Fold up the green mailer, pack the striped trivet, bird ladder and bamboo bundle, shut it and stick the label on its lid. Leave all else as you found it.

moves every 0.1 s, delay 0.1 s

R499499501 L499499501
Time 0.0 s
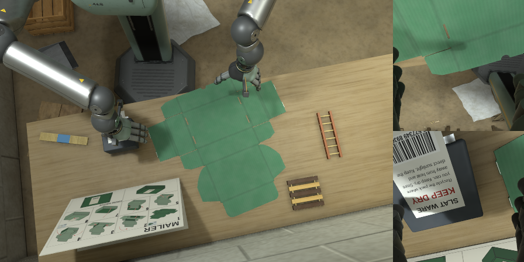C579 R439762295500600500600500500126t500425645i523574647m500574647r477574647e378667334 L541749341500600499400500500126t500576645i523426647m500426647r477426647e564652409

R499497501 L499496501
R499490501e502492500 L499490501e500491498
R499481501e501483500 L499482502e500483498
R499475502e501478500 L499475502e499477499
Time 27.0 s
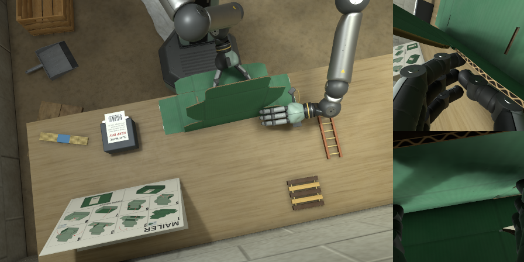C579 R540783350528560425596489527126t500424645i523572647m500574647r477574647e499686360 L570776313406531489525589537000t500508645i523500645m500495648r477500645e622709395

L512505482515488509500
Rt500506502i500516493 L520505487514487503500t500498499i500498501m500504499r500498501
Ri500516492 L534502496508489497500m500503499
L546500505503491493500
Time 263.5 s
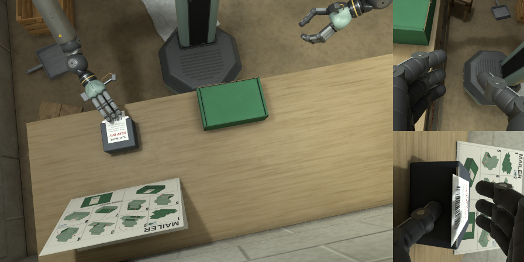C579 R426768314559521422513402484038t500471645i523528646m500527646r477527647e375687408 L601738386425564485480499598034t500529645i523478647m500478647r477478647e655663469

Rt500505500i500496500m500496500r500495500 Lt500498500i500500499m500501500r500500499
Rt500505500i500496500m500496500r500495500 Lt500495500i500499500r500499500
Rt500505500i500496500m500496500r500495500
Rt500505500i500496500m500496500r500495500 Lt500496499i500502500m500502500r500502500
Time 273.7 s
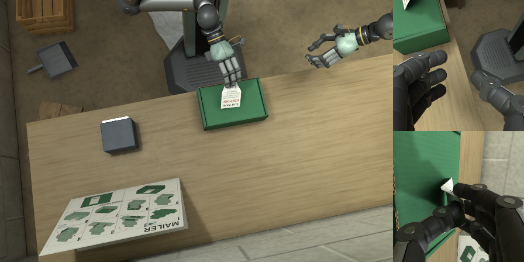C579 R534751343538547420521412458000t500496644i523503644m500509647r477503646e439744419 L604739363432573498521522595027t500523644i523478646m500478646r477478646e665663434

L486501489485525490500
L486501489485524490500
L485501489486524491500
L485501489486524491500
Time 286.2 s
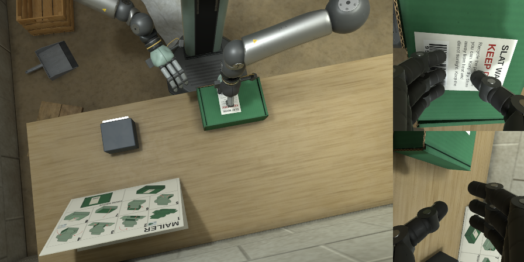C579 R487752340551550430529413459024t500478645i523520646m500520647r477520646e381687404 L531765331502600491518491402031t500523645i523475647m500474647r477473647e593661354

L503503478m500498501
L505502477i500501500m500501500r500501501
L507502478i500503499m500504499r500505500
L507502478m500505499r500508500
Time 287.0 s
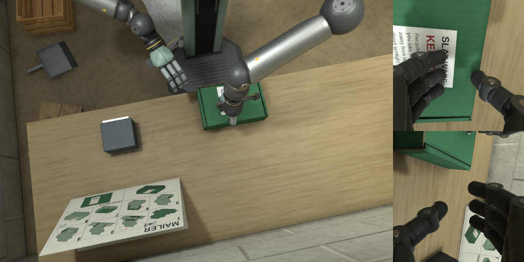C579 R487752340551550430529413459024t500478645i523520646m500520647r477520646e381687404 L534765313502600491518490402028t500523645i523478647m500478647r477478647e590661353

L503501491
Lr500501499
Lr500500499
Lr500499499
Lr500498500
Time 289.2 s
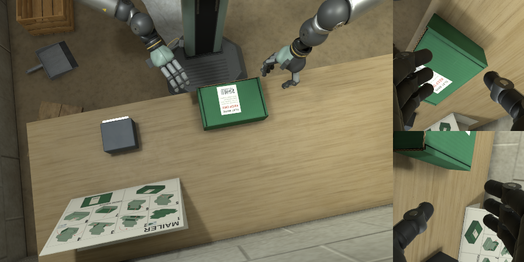C579 R487752340551550430529413459059t500461645i523538647m500538647r477537647e381686404 L575741344482596481572500431059t500539645i523462647m500463647r477463646e650654391

hold
L500500500
hold
hold
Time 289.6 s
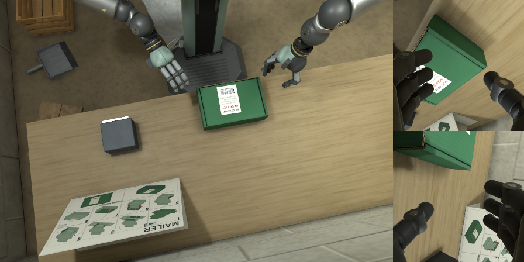C579 R487752340551550430529413459059t500461645i523538647m500538647r477537647e381686404 L574741343482597481572500430059t500539645i523462647m500463647r477463646e650654390

R501499503
hold
R500499502
hold
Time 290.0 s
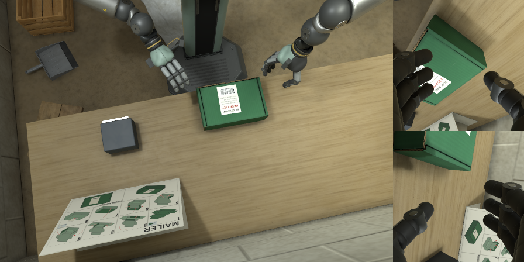C579 R487752340551550430529413459059t500461645i523538647m500538647r477537647e381686404 L574741344482597481572500430059t500539645i523462647m500463647r477463646e650654390

hold
hold
hold
hold
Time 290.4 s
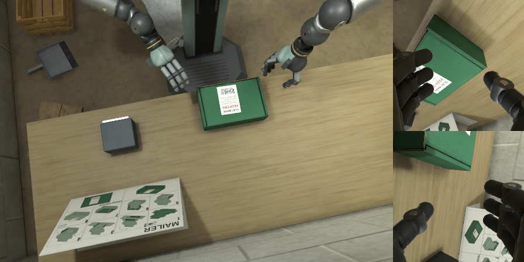C579 R487752340551550430529413459059t500461645i523538647m500538647r477537647e381686404 L574741343482597481572500430059t500539645i523462647m500463647r477463646e650654390

hold
hold
hold
hold
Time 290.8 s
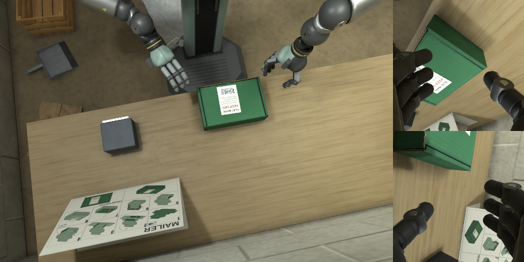C579 R487752340551550430529413459059t500461645i523538647m500538647r477537647e381686404 L574741343482597481572500430059t500539645i523462647m500463647r477463646e650654390

done
